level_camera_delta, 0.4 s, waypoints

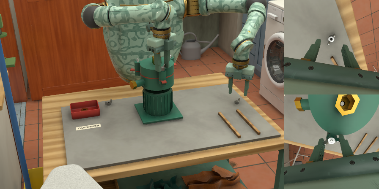R 54 579 1391, 0 100 0, 72 0 69, 37. L 383 766 1528, -1 100 0, 91 1 -42, 54. Base. Camera 836, -2 45 89, 100 4 0

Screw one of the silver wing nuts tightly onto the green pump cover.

R500501499500500500511 L500500500 B500500500
